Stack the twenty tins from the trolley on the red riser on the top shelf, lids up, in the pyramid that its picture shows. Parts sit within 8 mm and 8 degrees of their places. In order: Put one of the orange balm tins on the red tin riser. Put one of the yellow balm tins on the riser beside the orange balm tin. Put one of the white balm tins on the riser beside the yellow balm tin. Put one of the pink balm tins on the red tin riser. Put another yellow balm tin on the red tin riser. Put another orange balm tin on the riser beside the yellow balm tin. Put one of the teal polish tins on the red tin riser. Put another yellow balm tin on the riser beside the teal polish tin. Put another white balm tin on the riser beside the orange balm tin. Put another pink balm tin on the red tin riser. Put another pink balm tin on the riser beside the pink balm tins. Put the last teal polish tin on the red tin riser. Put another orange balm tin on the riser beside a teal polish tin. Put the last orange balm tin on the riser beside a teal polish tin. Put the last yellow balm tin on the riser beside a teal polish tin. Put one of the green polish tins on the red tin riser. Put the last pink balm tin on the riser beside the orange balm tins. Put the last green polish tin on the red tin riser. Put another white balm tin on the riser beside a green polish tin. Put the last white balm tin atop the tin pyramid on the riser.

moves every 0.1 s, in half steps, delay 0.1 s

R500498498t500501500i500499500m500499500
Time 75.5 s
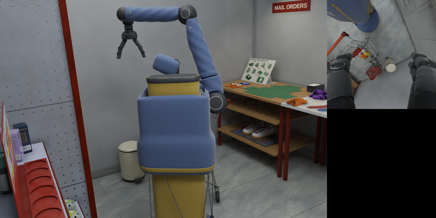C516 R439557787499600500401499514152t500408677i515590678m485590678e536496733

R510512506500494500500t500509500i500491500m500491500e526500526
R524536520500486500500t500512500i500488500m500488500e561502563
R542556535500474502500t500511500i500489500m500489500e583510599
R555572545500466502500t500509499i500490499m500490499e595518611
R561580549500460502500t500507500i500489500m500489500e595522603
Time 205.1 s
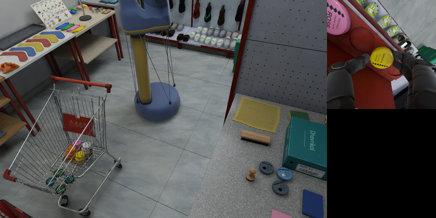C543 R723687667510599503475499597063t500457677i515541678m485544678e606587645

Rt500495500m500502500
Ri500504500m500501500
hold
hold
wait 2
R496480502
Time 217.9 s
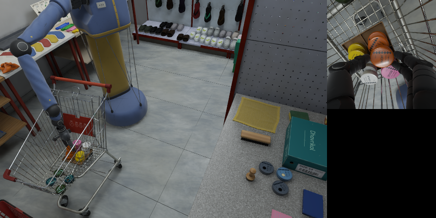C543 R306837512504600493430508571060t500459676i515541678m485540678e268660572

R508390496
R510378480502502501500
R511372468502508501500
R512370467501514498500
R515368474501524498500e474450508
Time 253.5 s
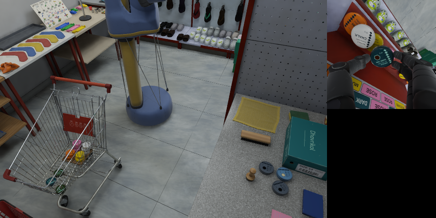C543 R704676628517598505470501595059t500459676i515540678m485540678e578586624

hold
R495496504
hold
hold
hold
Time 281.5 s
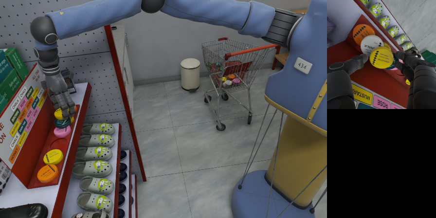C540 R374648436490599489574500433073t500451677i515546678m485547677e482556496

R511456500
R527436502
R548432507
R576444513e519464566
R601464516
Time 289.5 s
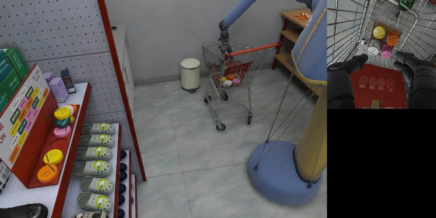C540 R632776731519597488580492559072t500452677i515547678m485546678e680603721

R497600437498484501500e424566472
R499592442
R504582451
R508566465e488564485
R508548477e503556490
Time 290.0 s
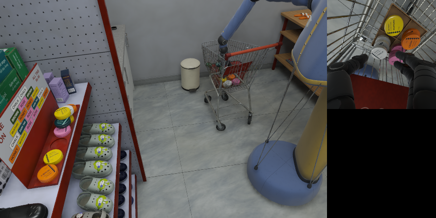C540 R632800718520597488575492565072t500452677i515547678m485546678e667619715

R506526489e507538495
hold
hold
hold
R502510495499504503500e507524497
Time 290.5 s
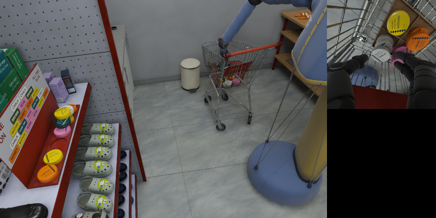C540 R632804717520597488576493565072t500452677i515547678m485546678e668623715

R505526491499508503500t500499500e520544496
R511534489501506502500e524550495
R509534490501504504500e519548495
R508530493e508540493
R506522493e503534492
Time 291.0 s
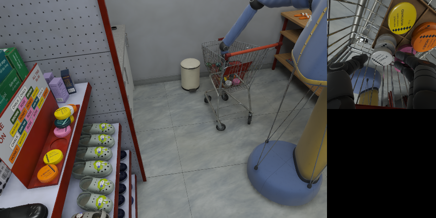C540 R634811715517598487579494561072t500452677i515547678m485546678e673631714

R502510495
hold
hold
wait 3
R503496501
R503496503
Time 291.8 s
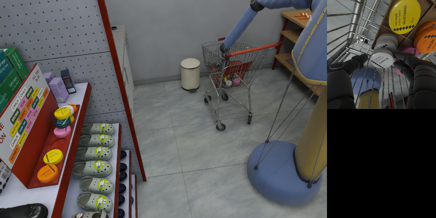C540 R634814715517598487579494561072t500452677i515547678m485546678e674634714

hold
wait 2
Rt500505500i500495500m500495500
hold
Rt500505500
Rt500505500i500495500m500496500
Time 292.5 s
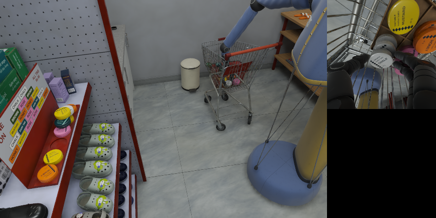C540 R634814715517598487579494561066t500455677i515544678m485543678e674634714

Rt500500499i500495500m500500501
Rt500499500
Ri500495500
Rt500501500i500500501m500499500
Rt500506499i500497499m500496499
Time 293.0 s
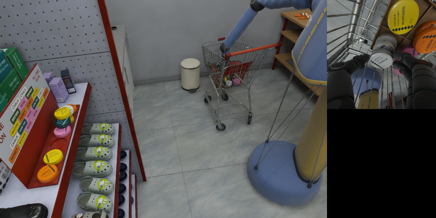C540 R634814715517598487579494561063t500455677i515539678m485543678e674634714

Rt500510499i500494499m500493499
Rt500513498i500491498m500490498
Rt500511498i500493499
R498488501t500512498i500491499m500488498
R494472502e515502505
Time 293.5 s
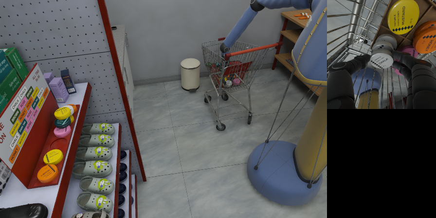C540 R634814715517598487579494561058t500459676i515537678m485542678e674634714

R490448506e526490511
R489428511
R486410520
R489398537
R495394553499504498500
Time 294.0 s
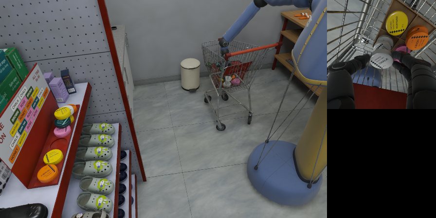C540 R631800718516598488579495561058t500459676i515536678m485542678e682627718

R501390562501508497500
R504388561503516501500
R508386553505528502500
R511382539508540503500
R509376522509546505500e580452514
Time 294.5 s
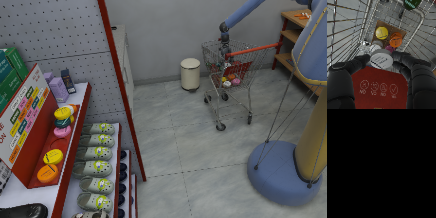C540 R632768734513598488588494548058t500459676i515536678m485542678e703609724

R508372503507550506500
R504376488507552506500
R498376479505554507500
R492378469503556507500
R485382461501558508500
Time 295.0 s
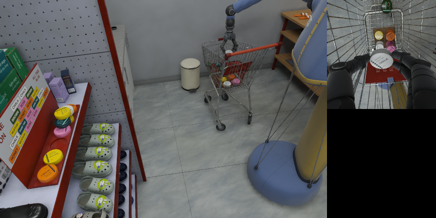C540 R633736734502600492600499503058t500459676i515536678m485542678e728600724

R475384452501560508500
R465392445499560509500
R459396439497560510500
R454402438495560510500
R451404435493560509500
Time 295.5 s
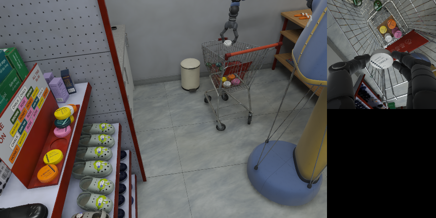C540 R625709723490599496589507454058t500459676i515536678m485542678e737598723

R450408434491558510500
R448408432492558512500
R447410431492556512500
R444410429489554511500
R442412428487550511500
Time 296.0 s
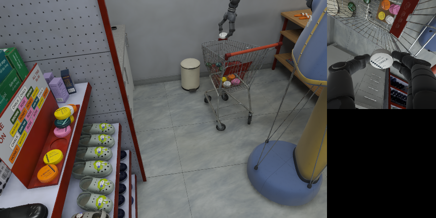C540 R609683705477597499547511412058t500459676i515536678m485542678e732595724

R440414429487550511500
R442416428487546511500
R445420431488540509500e449466501
R451430440490532508500e451460500
R451430442490530508500e450456498
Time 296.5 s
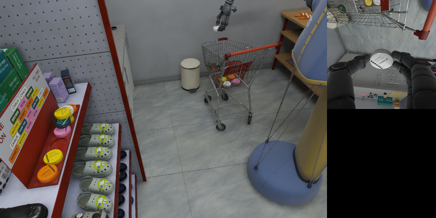C540 R595665690468595501511505401058t500459676i515536678m485542678e722591725

R465448456493520505500
R488480479496508501500
R500494496
hold
hold
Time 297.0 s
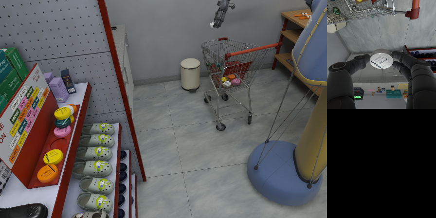C540 R588655682465594502496500400058t500459676i515536678m485542678e713584724

hold
hold
R502496493
hold
hold
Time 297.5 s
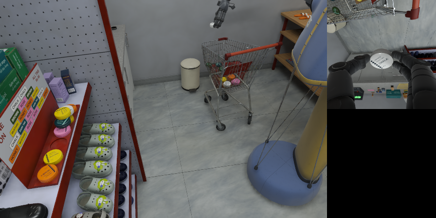C540 R587655681465594502496500400058t500459676i515536678m485542678e713584724

hold
B501501502
B504504508
B510509518
B515514529
B520519539
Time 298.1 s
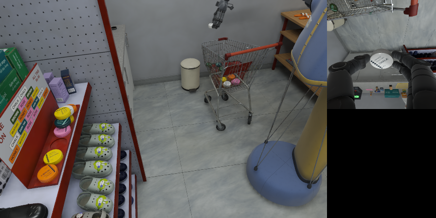C540 R579655675464593500500500400058t500459676i515536678m485542678e698584722

B525524548
B529528556
B532532563
B535536570
R503496497 B538538575
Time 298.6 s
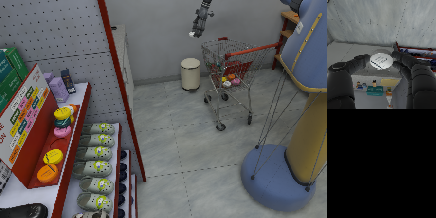C540 R539655639465594494517500401058t500459676i515536678m485542678e652584708

B539540578
B540542581
B540542582
B540541581
B541541581
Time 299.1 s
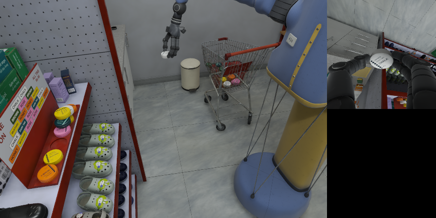C540 R485655558469594483547500412058t500459676i515536678m485542678e564584654

B539540578
B536538573
B533534567
B531530560
B527526553
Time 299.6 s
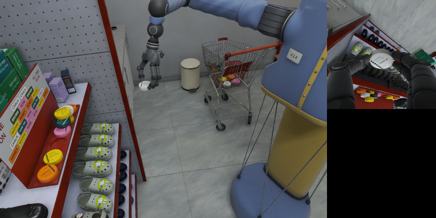C540 R461655479475594476569500428058t500459676i515536678m485542678e513584595

B523522544
B518518536
B513513525
B508508516
hold
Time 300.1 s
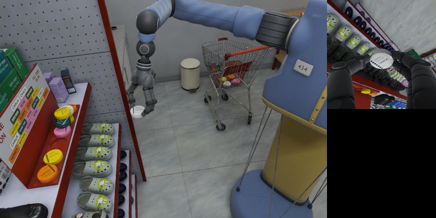C540 R457655438478594473578500438058t500459676i515536678m485542678e496585565

hold
hold
hold
hold
hold
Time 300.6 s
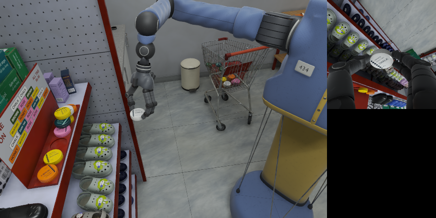C540 R457655437478593472579500438058t500459676i515536678m485542678e496585564

hold
hold
R489490483
R471482460
R457476440502502499500
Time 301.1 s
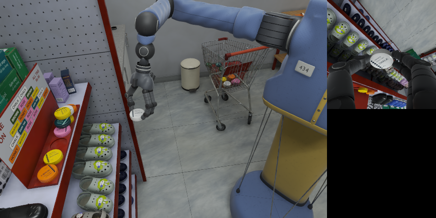C540 R456655436478593472579500438058t500459676i515536678m485542678e495584563

R447474431e464474435
R440472425501502502500e468454429
R433466421501502502500e471434421
R430464420501504502500e472438412
R427468419501504502500e475442409
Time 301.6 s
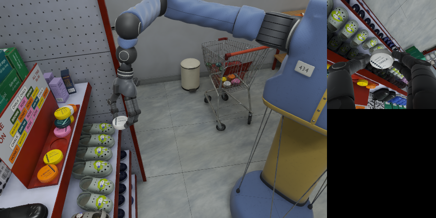C540 R440649417479594474578500437058t500459676i515536678m485542678e485573543

R424474422501504502500e479448407
R420472422501504504500e480458405
R419476424e479474403
R418478427501504502500e481484402
R415484432e484488399
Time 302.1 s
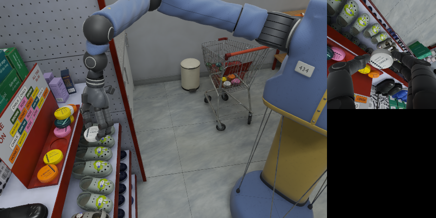C540 R418642397478595476576501435058t500459676i515536678m485542678e478559517

R412488434
R410492441500502504500
R413500448501504504500
R425510461
R439518475
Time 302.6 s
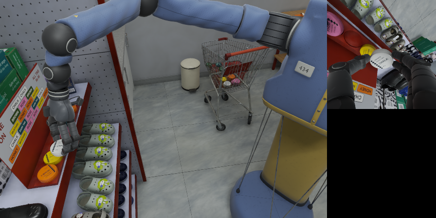C540 R392641379479595477574501433058t500459676i515536678m485542678e474558485

R457522489e496520457
R473522496e497518469
R489512500
R498502501499500503500
hold
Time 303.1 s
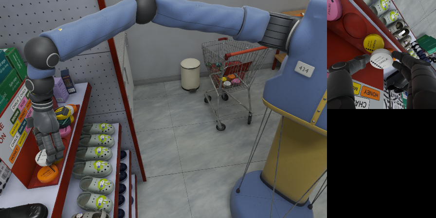C540 R382647377478595477574501433058t500459676i515536678m485542678e473560479

hold
hold
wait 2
R506498498
hold
hold
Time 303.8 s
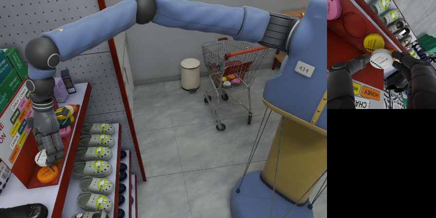C540 R382647377477595477574501433058t500459676i515536678m485542678e473560480

hold
R503504501
R501514502
R501520502
R503520501499500498500
R504516500
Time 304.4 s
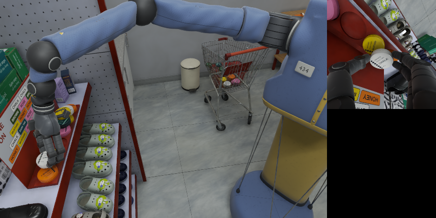C540 R382651377477595477574501433058t500459676i515536678m485542678e473563479

R504510500
hold
R504498500
hold
hold
Rt500509498i500494499m500491499
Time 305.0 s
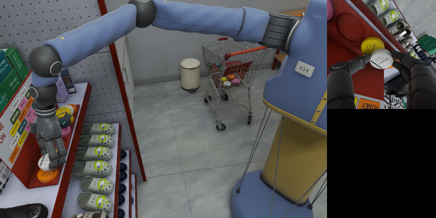C540 R382653377478595476574501433060t500457677i515537678m485543678e472564480

Rt500503500i500498500m500497500
Rt500499500i500501500m500501500
Rt500498500i500502500m500502500
Rt500497500i500503500m500503500
Rt500496500i500504500m500504500
Rt500495500i500509500m500505500
Rm500502500
Rt500498500
hold
